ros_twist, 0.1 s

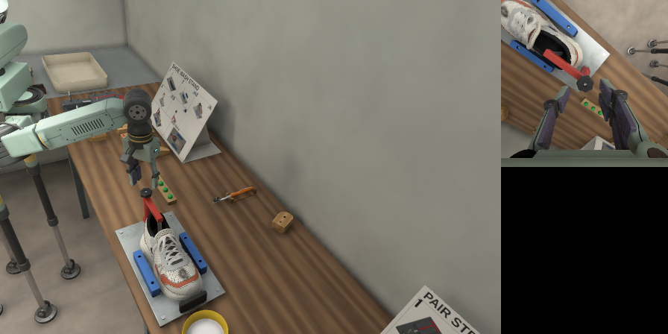R 665 -304 222, 2 0 -100, -92 39 -2, 51. Base. Camera 826 -1104 916, 14 78 -61, 99 -8 13

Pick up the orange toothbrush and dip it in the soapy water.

twist: {linear: {x: 0.000, y: 0.000, z: 0.000}, angular: {x: 0.00, y: 0.00, z: 0.00}}
gripper: {position: 0.051}
cmd_vel: {linear: {x: 0.042, y: -0.058}, angular: {z: -0.01}}
